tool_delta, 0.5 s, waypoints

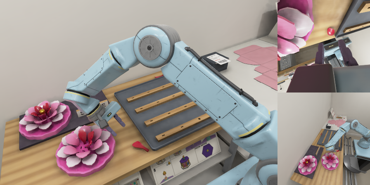R -131 536 498, 52 84 -16, 67 -30 68, 36. Base. Camera 615, -5 59 81, 100 8 0

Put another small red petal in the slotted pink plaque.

R486510550510487442500 B500500500
